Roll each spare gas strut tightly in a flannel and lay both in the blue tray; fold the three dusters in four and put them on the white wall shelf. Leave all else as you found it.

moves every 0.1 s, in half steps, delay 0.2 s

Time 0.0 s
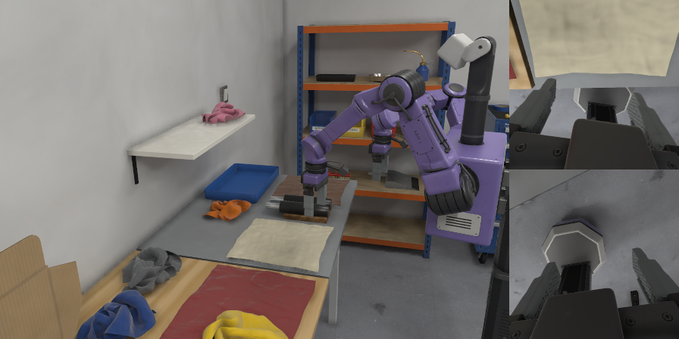C519 R616646647500600500550500587094e691577680 L545648577500600500550500587094e591545526

hold
B501500506
B505500520
L499500498 B509500539
R495500497 L495502497 B512501554
B513501559
R497500497 B513501554
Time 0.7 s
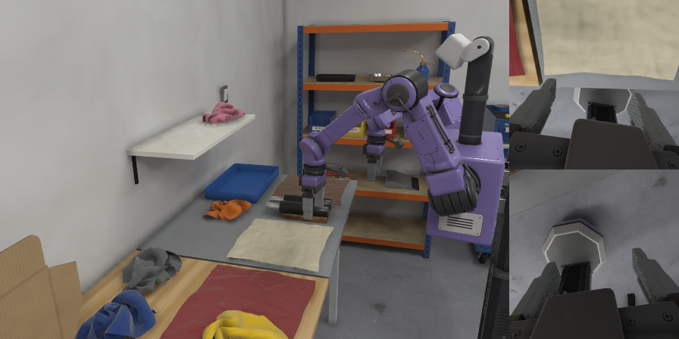C519 R607645644500600500543500590094e683577682 L542648569500600500543500590094e591545523

B510500540
B505500522
B506500506
R505498503 L505498503 B517500499
B533500498
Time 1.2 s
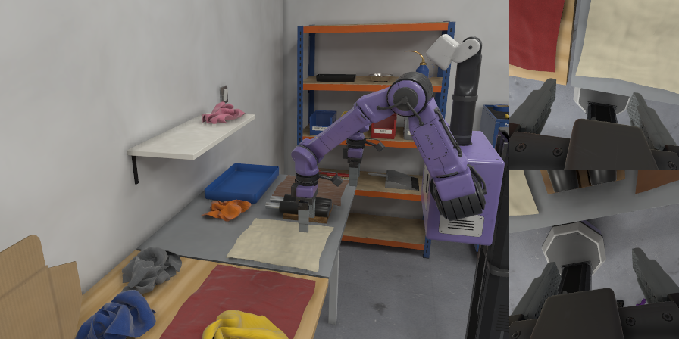C519 R589646636500600500529500596094e656577685 L535648552500600500529500596094e592545513

B546500499
B553500499
B554500499
B549500499
B538500499
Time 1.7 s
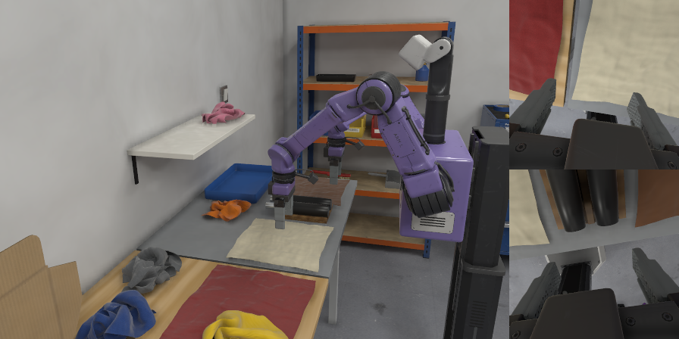C519 R569646642500600500530500596094e639577691 L515648559500600500530500595094e575545518

R506498498 B522500499
hold
hold
L508494498
hold
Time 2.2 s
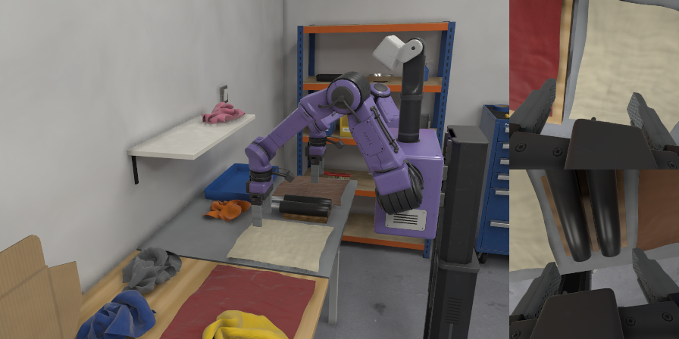C519 R556646647500600500530500595094e623577696 L502648563500600500530500595094e559545524

hold
hold
hold
hold
hold
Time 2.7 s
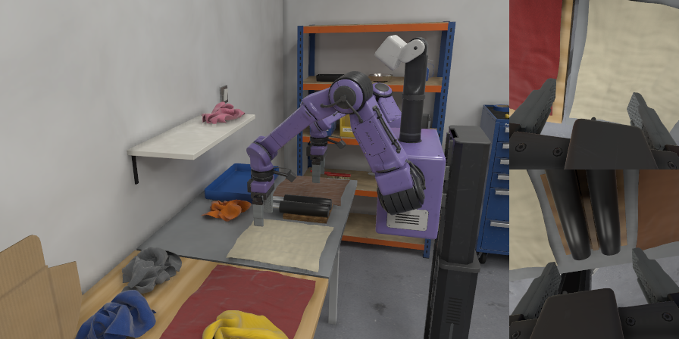C519 R557646647500600500530500595094e624577696 L502648563500600500530500595094e559545523

hold
hold
hold
hold
R479516494500500500489
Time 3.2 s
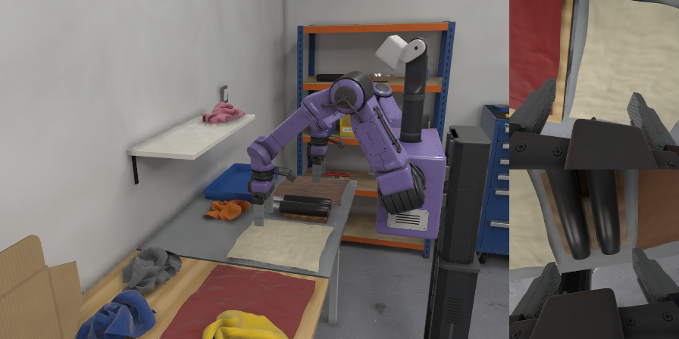C519 R557646647500600500530500595094e624577696 L503648563500600500530500595094e559545523

R457534490500500500477
R442548486
R435552484500500500489
R439552485
R448552487e432508483
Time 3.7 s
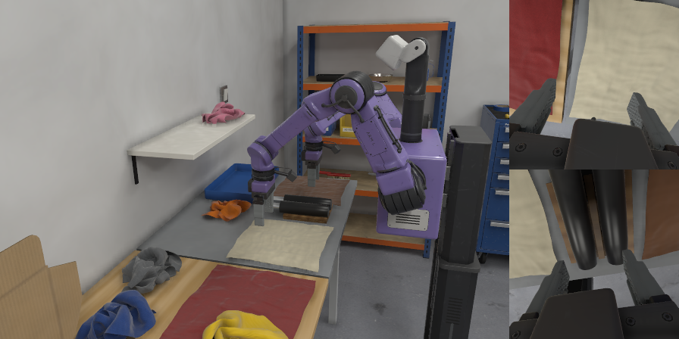C519 R551651645500600500530500595060e617575694 L503648563500600500530500595094e559545523

R459550489e447514489
R469548493499500502497e458518494
R480546496e469516495
R489542497e476516497
R496530499
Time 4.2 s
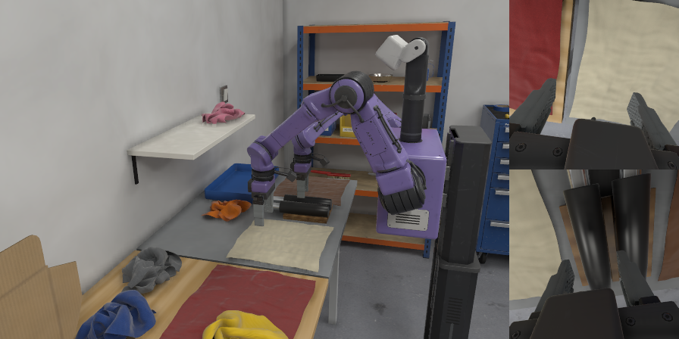C519 R541662643500600500530500595057e603576690 L503648563500600500530500595094e559545523

hold
R500504500
hold
hold
R500530500
R500558500
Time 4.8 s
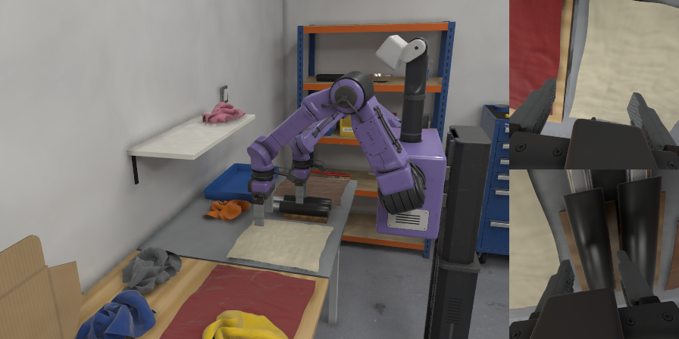C519 R540666642500600500530500595057e600578690 L503648563500600500530500595094e559545523

R502568501e475526499
R501554502e479524500
R500530500e487516500
Re494508500
hold
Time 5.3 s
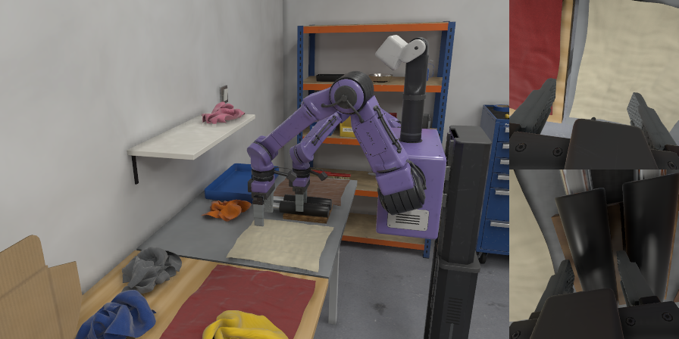C519 R540676643500600500530500595057e597581690 L503648563500600500530500595094e559545523

R502500499
hold
hold
R500500500500500500460
R500500500500500500460
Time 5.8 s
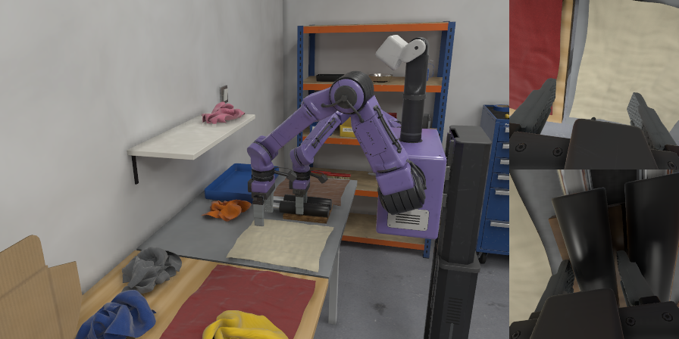C519 R540677643500600500530500595057e596582690 L503648563500600500530500595094e559544523

R500500500502500499460
R500500500500500500490
R500500500500500500490
R500500500500500500490
hold
hold
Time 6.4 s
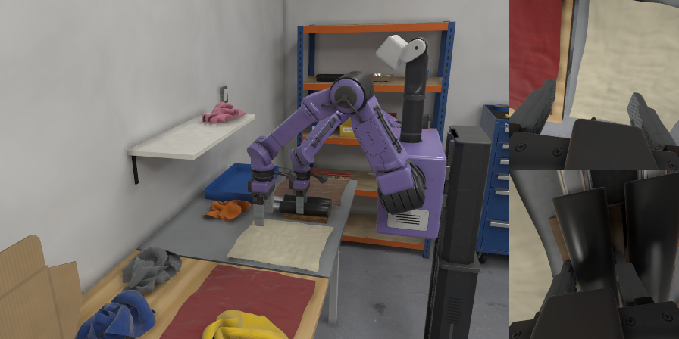C519 R540677642500600500530500595050e596582690 L503648563500600500530500595094e559545523

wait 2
R500496500 L500496500
R500482500e501484502 L500482500e500482500
R500462500e500466500 L500464500e500464500
R499442498e502448499 L502446499e500448500
R501436498e502442499 L503442497e502444499
R501434498e502442499 L503446497e500446500
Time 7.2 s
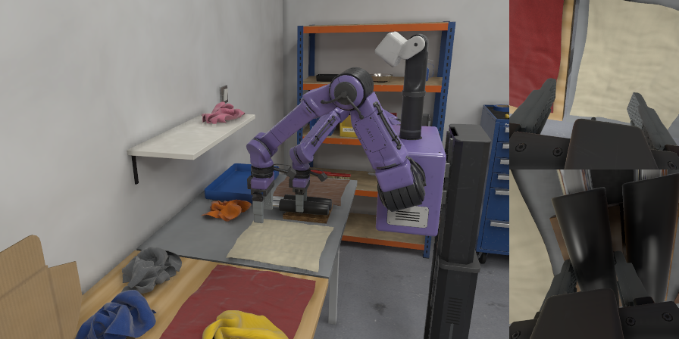C519 R540674643500600500530500595050e596580690 L502644563500600500530500595094e559542523

R500450500e502454499 L502460499e496458501
Le496476501
L500492500
hold
hold
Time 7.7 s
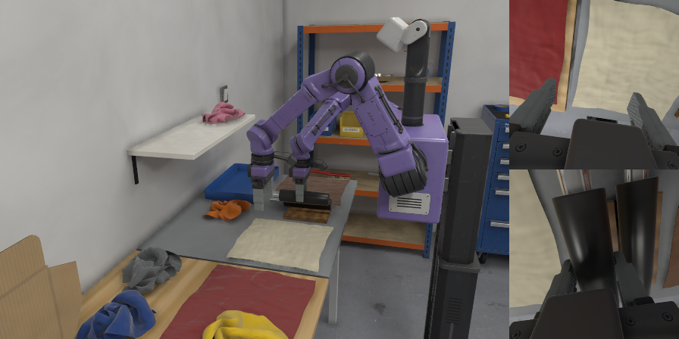C519 R540665643500600500530500595050e596570690 L503635563500600500530500595094e559532523

R501492498
hold
R501492496 L502500499500500500495
R493488477500490500500 L518504490500512500500
R485484450500476500500 L538510480500526500496
R480482435500464500500 L551516476500538500500
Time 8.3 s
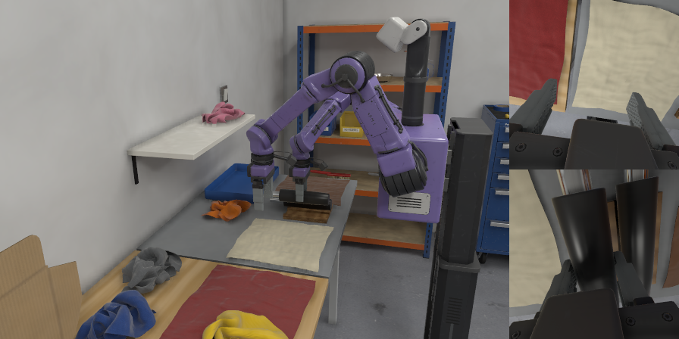C519 R540665643500600500530500595050e596569690 L503635563500600500530500595089e559532523

R479486429501458502500e453500468 L554522477500544500495
R481492437501456502500 L549524483500548500500
R484498446500454500500 L543526489500548500496
R484500453500454500500 L539528492500548500500
R484500453500454500500 L538528493500546500496
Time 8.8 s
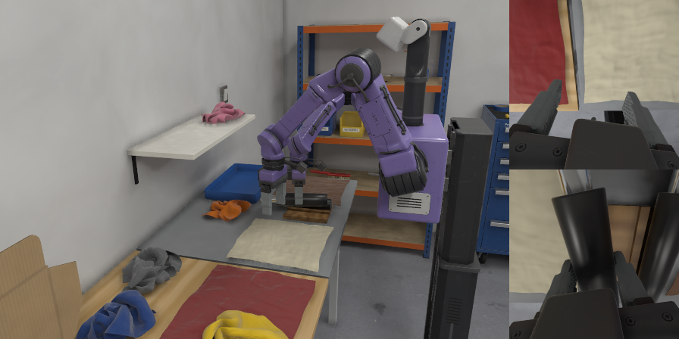C519 R536663631500600500507500600050e588569684 L511639559500600500553500585080e561530518

R485500450501454502500e466518477 L539530492499546498500
R485502450500454500500e466520477 L539530490499548498495
R485502450498456501500 L539528492500548500500
R484502453498456501500 L538528495500548500496
R485502452498456501500 L538528493500546500500
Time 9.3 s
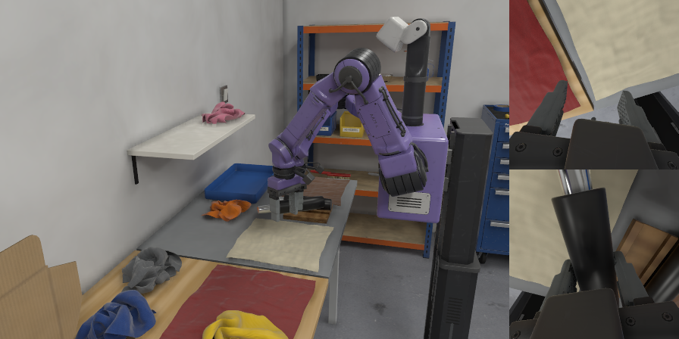C519 R533665621500600501472499596050e580572679 L519645558500600500579500562067e560531514

R485500450501454502500 L538528493502546499495
R485500450501454502500 L538528493502548499500
R485500450501454502500e470524469 L539528492500548500496
R485502452500454500500e472526471 L539530492500548500500
R485502452500454500500 L538528493500546500495
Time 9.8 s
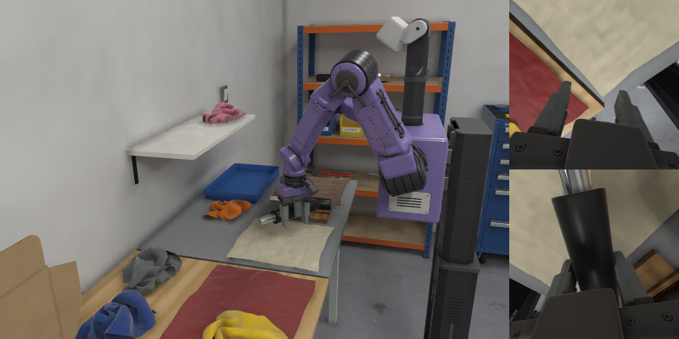C519 R529666611500600500442500582050e573575672 L527651556500600500595500531058e558532512

R485502452500454500500 L538528495500546500500
R485502450500454500500 L538528493500546500496
R486506454500456500500 L538530493500548500500
R487512456498456501500 L536534495500546500495
R490520466498460501500e480534477 L531534499500542500500
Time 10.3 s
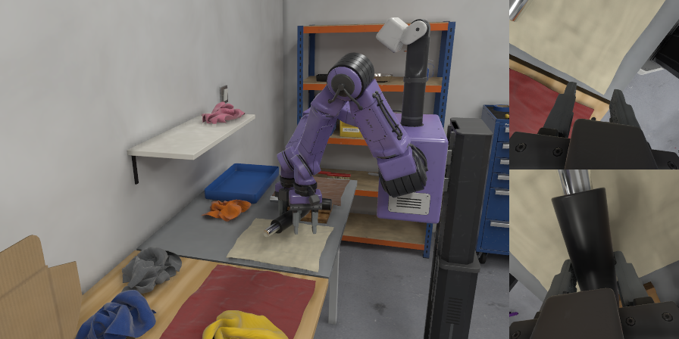C519 R526668600500600500418500557050e567580665 L535657555500600500600500497045e555534512

R492528473500468500500e484536482 L525536501500532500500
R495534483501480502500 L518530503500520500500
R498534488 L513524502500510500500
R501524496
hold
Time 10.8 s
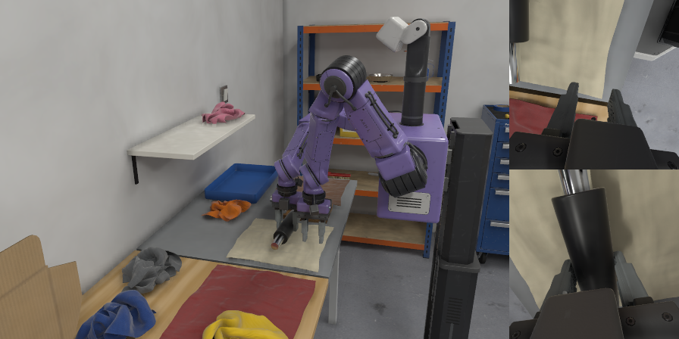C519 R523673593500600500406500533050e563587660 L541665555500600500595500469040e552535517

R502500499
L502500499
hold
hold
R500496500
R500500500
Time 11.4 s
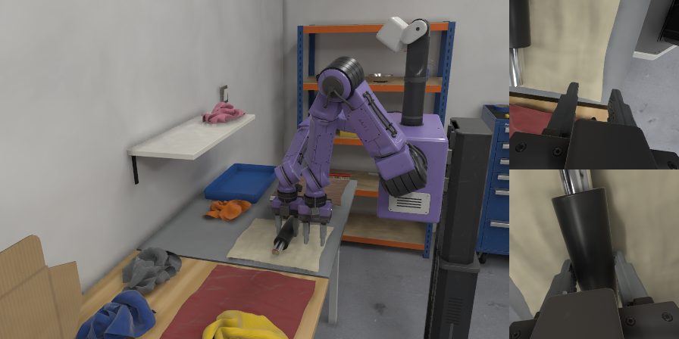C519 R523677593500600500405499532050e562589659 L541666555500600500595500468040e551536520

R502502499
R502504499
hold
hold
hold
hold
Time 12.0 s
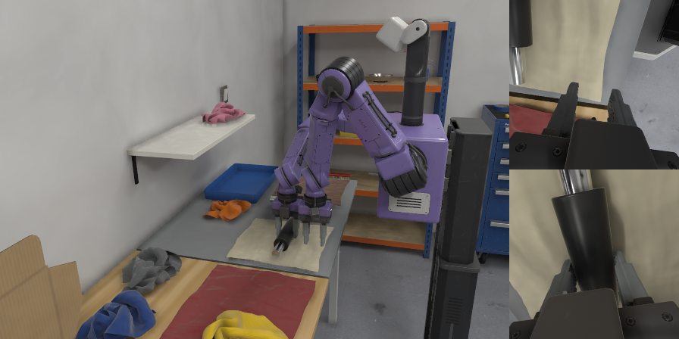C519 R523679593500600500405499532050e562589659 L541666555500600500595500468040e551536520

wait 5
R500496500
R500500500
hold
hold
R502500499500500500510
R502500499499500498507
hold
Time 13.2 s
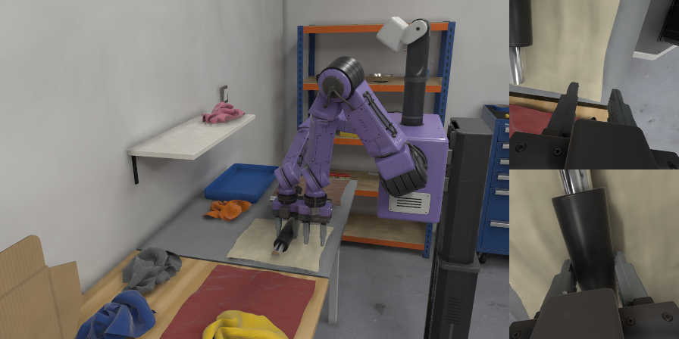C519 R523679593499600500405499532050e562590659 L542666555500600500595500468040e551536520

R502500501500500500506
hold
hold
hold
hold
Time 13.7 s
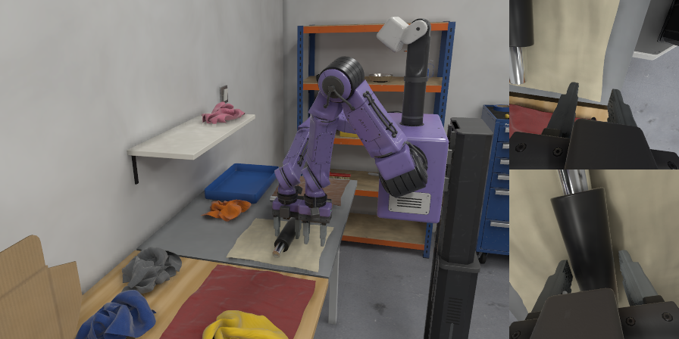C519 R523679593500600500405500532062e562590659 L542666555500600500595500468040e551536520

hold
R500478500 L499504502
R502456501e507478510 L497510505
R503438503 L497514505
R508438506500500500494 L497514505
R527454513 L498514507
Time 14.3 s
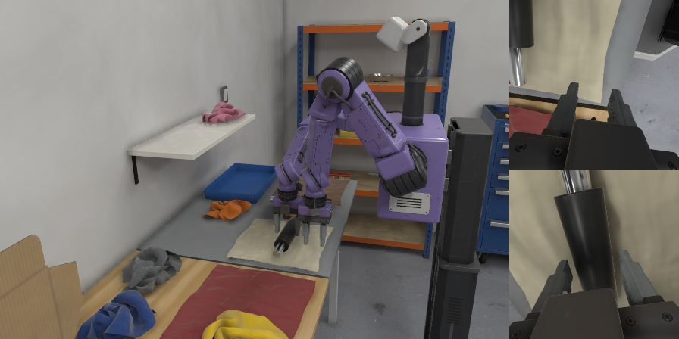C519 R523675593499600500405499532062e562588659 L541667555500600500595500468040e551536520

R550474520499500498494 L498514507
R567490528e528480544 L497514509
R574498530499500498496e528488544 L497514509
R575510525e524494537 L497516509
R573520520502500499495e520498532 L498518509500500500497
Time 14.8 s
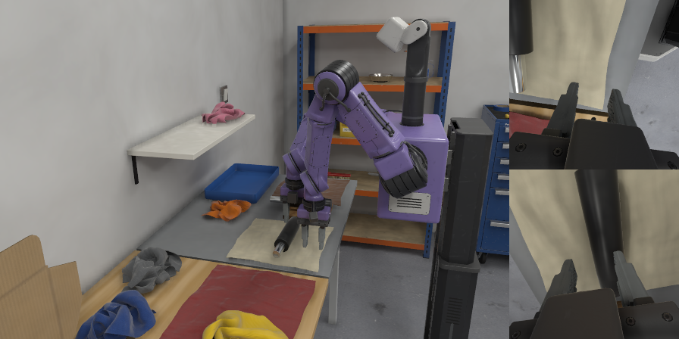C519 R532668596500600500405500532046e566581665 L541671557500600500595500468040e549538524

R572530516e516502524 L496518507
R571534514502500499495e513508521 L498518507
R571534514 L498518507
R569536513 L498522507
R549544510 L498534507
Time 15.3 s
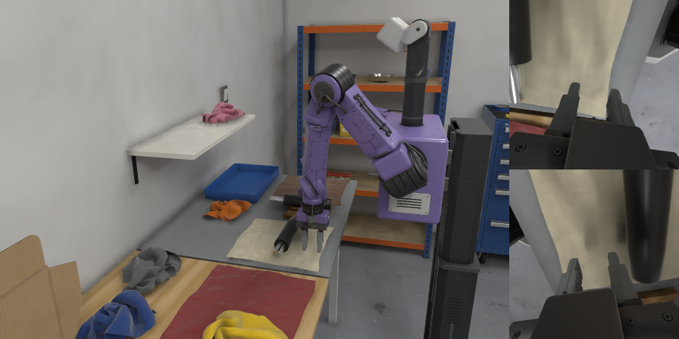C519 R547673600500600500405499532036e571581672 L540674558500600500595500468037e548541529

R526552505 L499546502
R509548502e491532498 L500544500
R500534500 L500534500
R500518500 L500518500
hold
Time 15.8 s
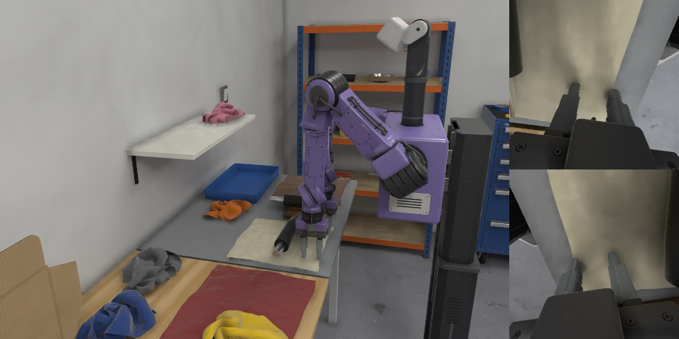C519 R555682602500600500405500532036e570585673 L540682559500600500595500468037e546546538

hold
L500502500500500500497
hold
hold
hold
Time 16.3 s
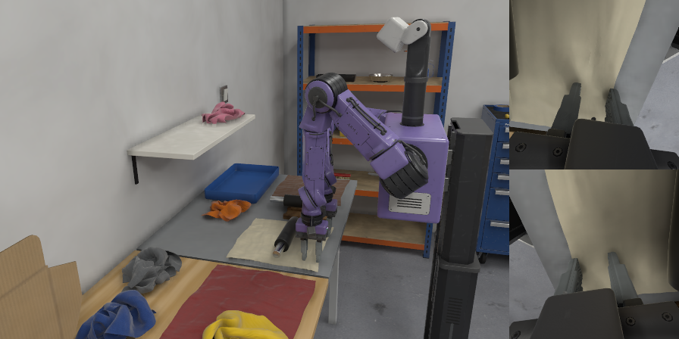C519 R555683602500600500405500532036e570587673 L540683559500600500595500468034e546547540

hold
R500502500 L500502500
R498502501500500500494 L500504500500500500496
R496502501 L498504501
R494502502500500500489 L494504502500500500493
R492502502 L492504502
R490502503500500500494 L489504503500500500493
R489502503 L489504503
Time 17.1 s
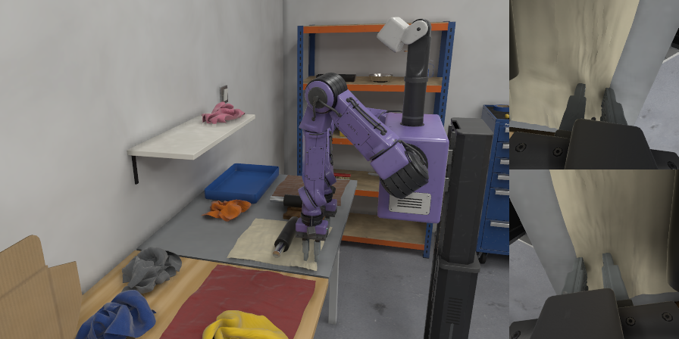C519 R554683602500600500405500532023e570587673 L540683559500600500595500468023e545547540

R489502503500500500493 L489504503500500500493
R490502503 L490504501
R490502503500500500497 L490504501500500500495
R490502503 L490504501
R490502503500500500497 L490504501
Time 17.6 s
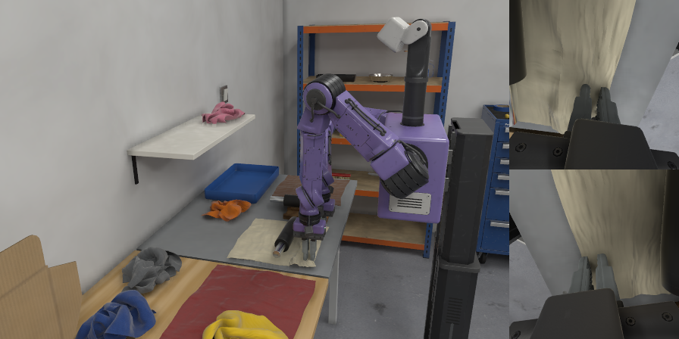C519 R553683602500600500405500532011e570587673 L538683560500600500595500468012e544548538

hold
R495502504500500500507
hold
R499502502500500500506 L498504501500500500497
hold
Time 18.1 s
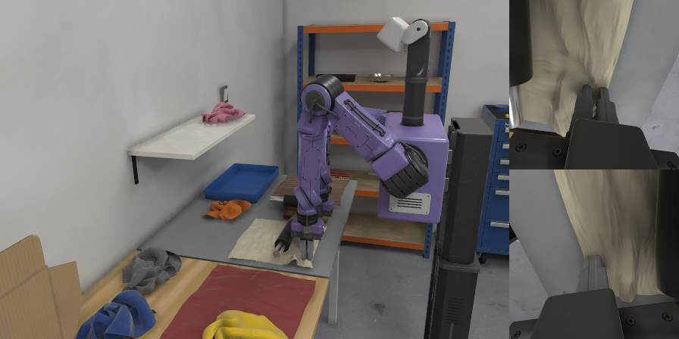C519 R551683603500600500405500532000e570587673 L537683560500600500595500468009e543548537

hold
hold
hold
hold
hold
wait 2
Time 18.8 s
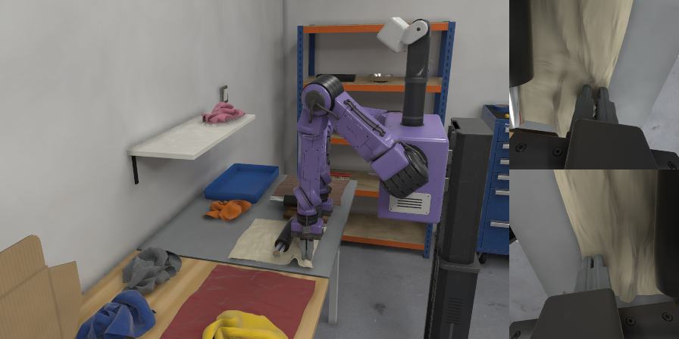C519 R551683603500600500405500532002e570587673 L536683561500600500595500468008e543548537

hold
hold
hold
hold
hold
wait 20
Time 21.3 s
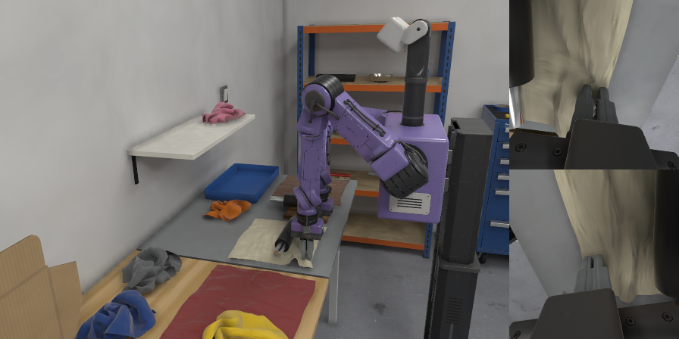C519 R551683603500600500405500532002e570587673 L536683561500600500595500468008e543548537

hold
hold
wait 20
R498494501 L498496499
R498486501 L498488499
R498478501500500500495 L498482501
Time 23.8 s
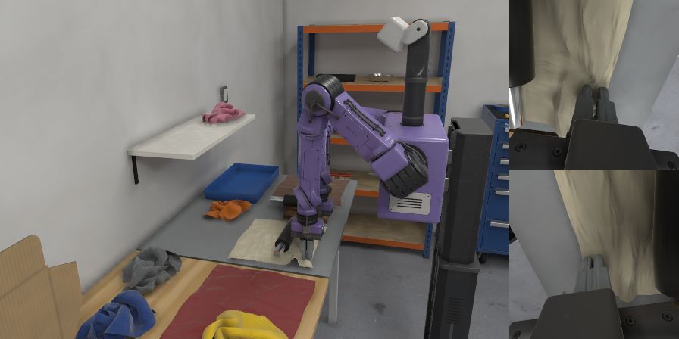C519 R551683603500600500405500532002e570587673 L536683561500600500595500468008e543548537

R498476501 L498478501500500500495
R498476501e506490505 L498474501
R498476501e506492505 L498476501e502486472
L498484501e501492481
Le499496490
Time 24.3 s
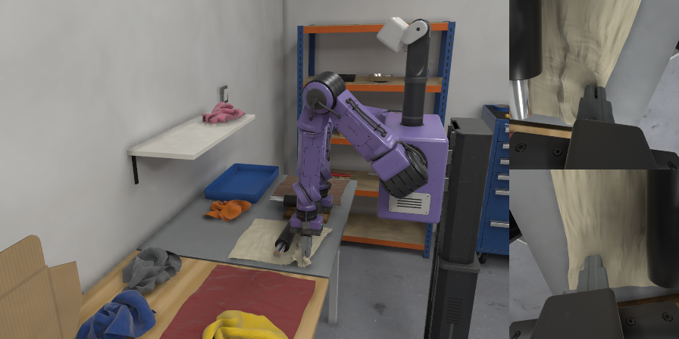C519 R551679603500600500405500532000e571584674 L536679561500600500595500468002e543546533

R500498500
hold
hold
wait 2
R501502496500500500515
R502504491500500500531
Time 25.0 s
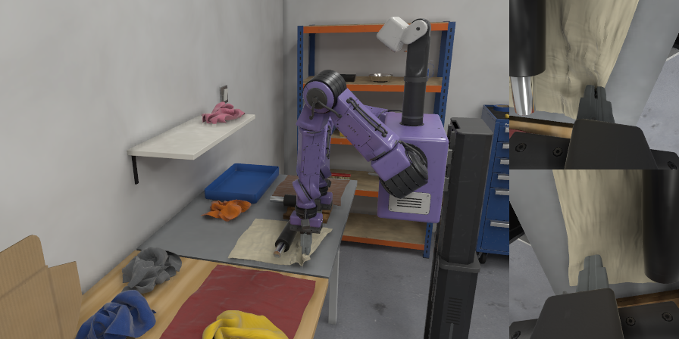C519 R550678603500600500405500532000e572584675 L536678561500600500595500468002e543545531

R503506489
R503506489500500500515
R503506489
R503508491
R502514493
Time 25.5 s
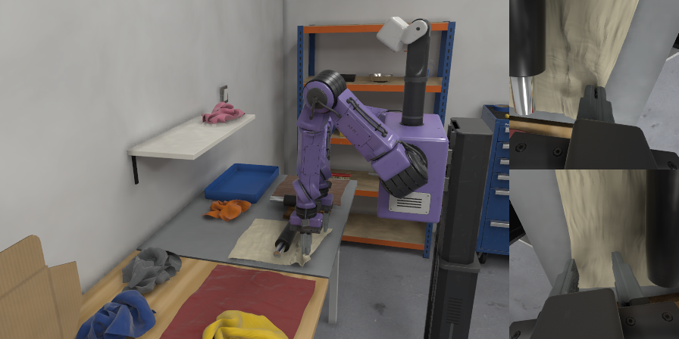C519 R551678602500600500405500532046e571584673 L536678561500600500595500468002e543545531

R501520496
R499524498
R500524500
R500518500
hold
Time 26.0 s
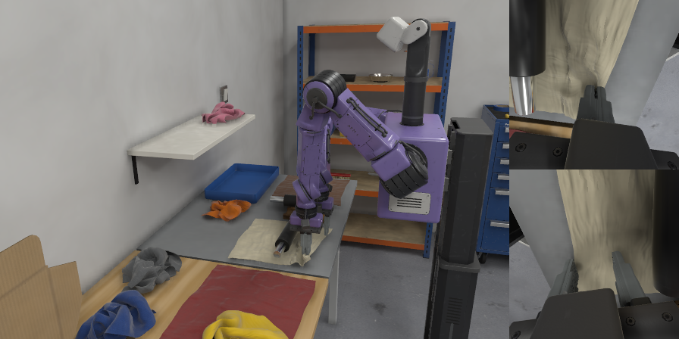C519 R551681600500600500405500532046e569586671 L536678561500600500595500468002e543545531

hold
R500502500500500500491
hold
hold
hold
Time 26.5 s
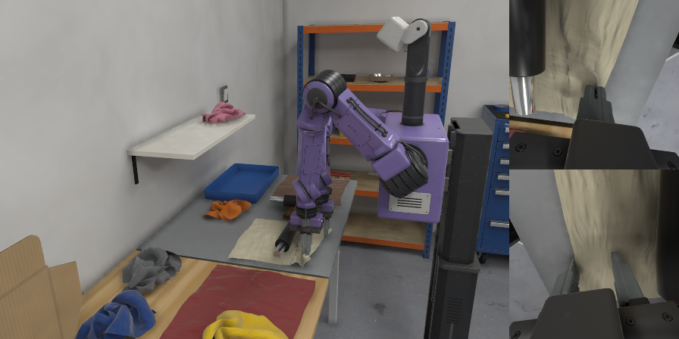C519 R551683600500600500405500532037e569587671 L536678561500600500595500468002e543545531

R500502500500500500492
hold
R500502500500500500491
hold
R500502500500500500492
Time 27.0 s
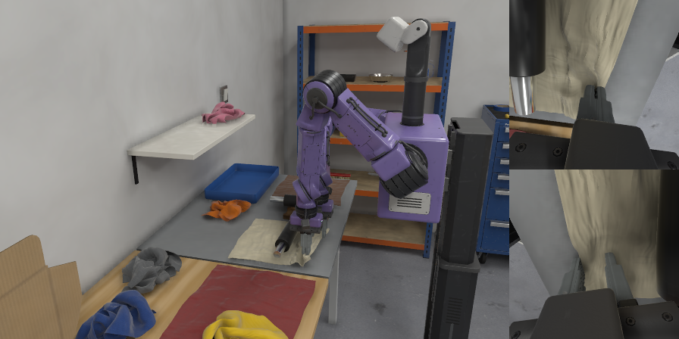C519 R551683600500600500405500532020e569587671 L536678561500600500595500468002e543545531

hold
R500502500500500500495
hold
R501502502500500500497
hold
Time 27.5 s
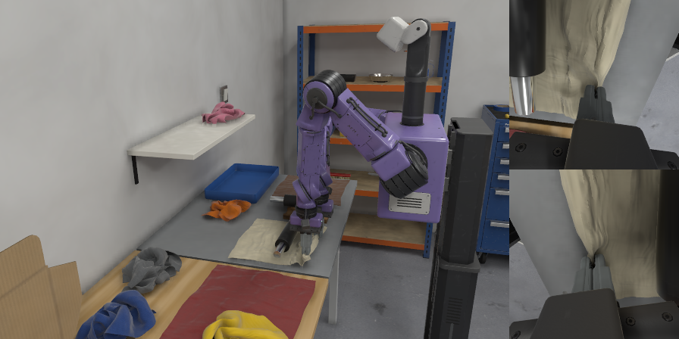C519 R551683600500600500405500532005e569587671 L536678561500600500595500468002e543545531

hold
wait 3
R496490501e504502505 L498496501
R492476502 L496492501
R487466504 L490488503
R483460505 L489484503
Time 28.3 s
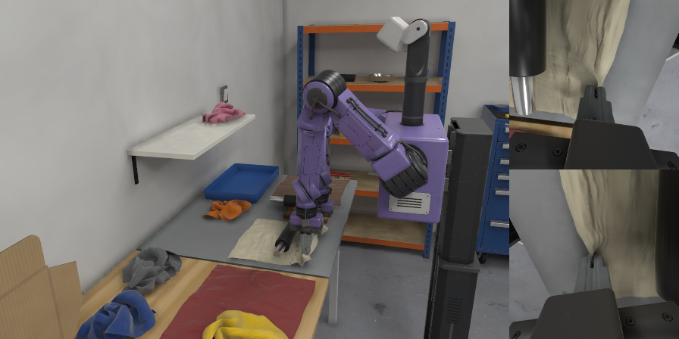C519 R551683600500600500405500532002e569587671 L536678561500600500595500468002e543545530

R477460507 L481480506
R471458509 L475476508
R464460511 L467474510
R460462512e508486506 L462472512
R456468513e506492505 L458474513
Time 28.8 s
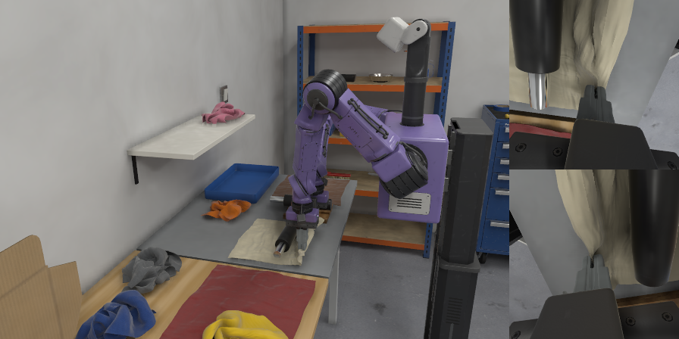C519 R546674602500600500405500532002e571582673 L532674562500600500595500468002e543544526

R454472514e503496503 L456476513
R454480514e500498500 L454482514
R457486515e500500500 L453486512
R458492513e497504497 L457492511
R462496512e498506499 L461496510
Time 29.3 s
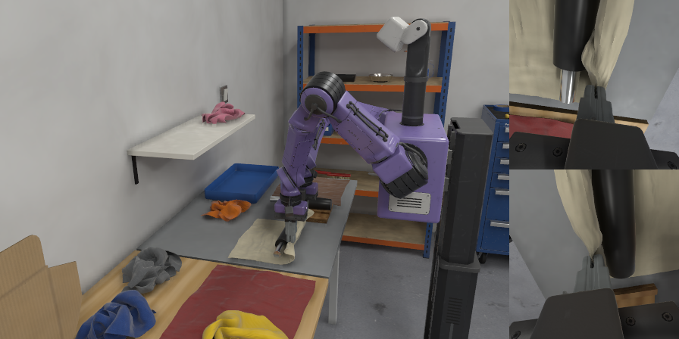C519 R537668604500600500405500532002e572580674 L523669565501600500595500468002e540545519

R466500510e494508495 L466500510
R468502512e494508495 L467504510
R470504511e494508495 L469504509
R472504511e494508494 L473506508
R481504506e497506497 L481504506
